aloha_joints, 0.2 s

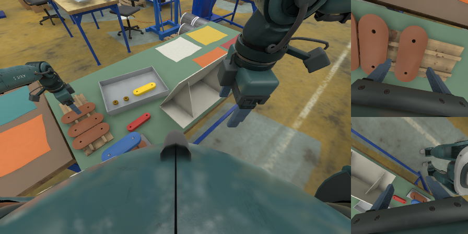R joints 124 42 -102 131 -64 83 -6, 303 -126 1174, 1 0 -100, -100 0 -1, 80. L joints 80 51 -112 47 -74 64 -54, 528 505 904, 1 0 -100, 74 67 0, 86. Torso joints 503. Base. Head 0 55. Camera 101 0 1420, 57 0 -82, 0 -100 0
[1.402, 0.884, -1.947, 0.821, -1.289, 1.125, -0.938, 0.78, 2.163, 0.729, -1.777, 2.278, -1.116, 1.449, -0.099, 0.73, 0.503, 0.000, 0.000, 0.000, 0.001, 0.960]

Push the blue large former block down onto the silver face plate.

[1.385, 0.878, -1.944, 0.807, -1.283, 1.114, -0.948, 0.78, 2.132, 0.568, -1.769, 2.233, -1.132, 1.385, -0.085, 0.73, 0.504, 0.000, 0.000, 0.000, 0.001, 0.959]
